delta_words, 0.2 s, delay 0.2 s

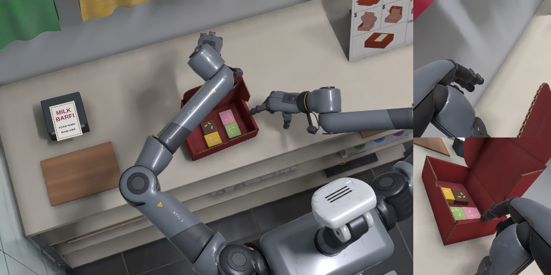R 305 1714 701, -20 98 -7, -91 -16 38, 71, tips 17 -12 122, 29 106 123, 6 44 75, -13 40 67. L 114 1537 798, 0 100 0, -14 0 -99, 96, tips 17 13 122, 29 -106 124, 6 -107 125, -18 -107 121. Base. Camera 1779, 6 94 34, 100 -6 0

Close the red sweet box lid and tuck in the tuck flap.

R right 3 down 10 near 2 tipaway 0 close 1t500500500i500499500m500500499r500500500 L right 21 down 16 near 64 tipaway 3 ccw 14 close 1t500500500i500499500m500500500r500500500 B500500500
